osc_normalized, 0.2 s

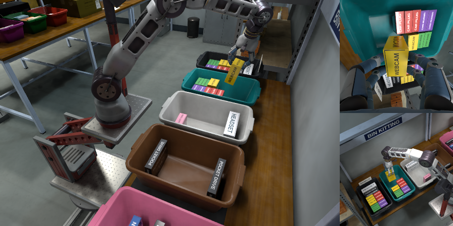R 761 403 259, -18 15 -97, -98 6 19, 45, tips 18 -31 146, 18 30 146, -18 30 146, -18 -31 146. Base. Camera 836 -613 731, -31 70 -64, 92 40 0

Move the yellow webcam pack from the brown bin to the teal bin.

[0.009, 0.061, -0.060, 0.015, 0.026, 0.052, 0.53, 0.000, 0.000, 0.000, 0.000, 0.000, 0.000, 0.000, 0.000, 0.000, 0.000, 0.000, 0.000, 0.000, 0.000, 0.000]
